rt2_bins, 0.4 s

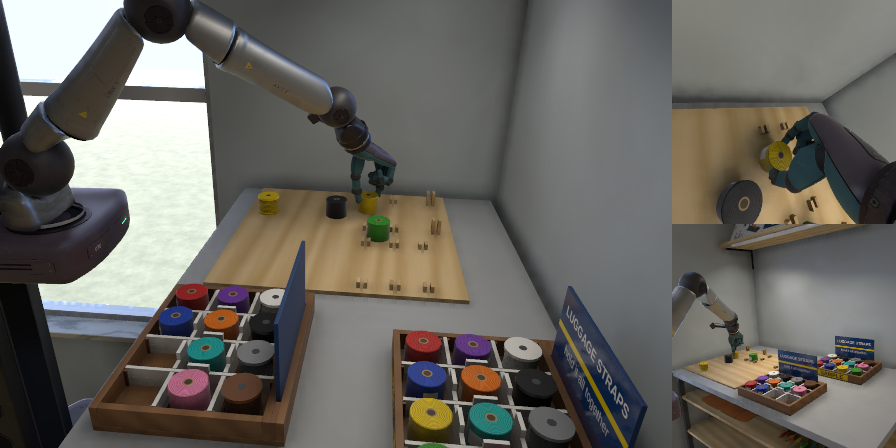R 656 213 49, 0 0 -100, 76 65 0, 26, tips 15 18 124, 15 74 125, 7 44 72, -10 40 63, -21 39 57. Base. Camera 576 -857 455, 1 91 -41, 100 0 2

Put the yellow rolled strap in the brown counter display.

0 117 106 159 128 128 128 225 128 128 128 128 128 128 128 128 125 128 128 125 128 128 126 128 128 128
